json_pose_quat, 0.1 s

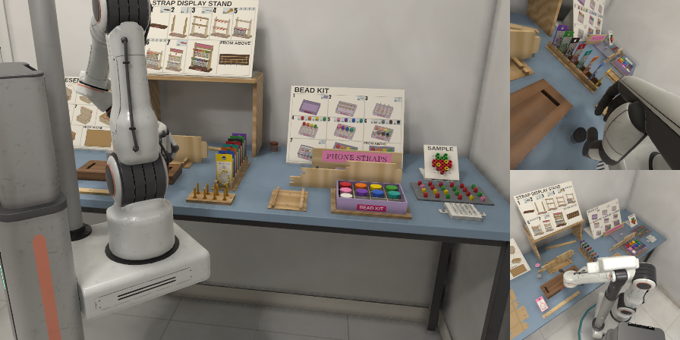R 228 319 83, 6 -2 -100, 87 -49 6, 16, tips 24 40 155, 24 93 157, 9 62 106, -14 57 93, -30 55 84. Base. Camera -269 -929 543, 54 77 -34, 82 -57 1
{"arm": {"position": [0.228, 0.319, 0.083], "rotation": [0.023, 0.862, 0.505, 0.020], "gripper": 0.016, "thumb": [0.024, 0.040, 0.155], "index": [0.024, 0.093, 0.157], "middle": [0.009, 0.062, 0.106], "ring": [-0.014, 0.057, 0.093], "little": [-0.030, 0.055, 0.084]}, "base": [0.000, 0.000, 0.000]}

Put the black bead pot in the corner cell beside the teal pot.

{"arm": {"position": [0.217, 0.328, 0.058], "rotation": [0.019, 0.865, 0.501, 0.013], "middle": [0.008, 0.062, 0.106], "little": [-0.030, 0.056, 0.083]}}
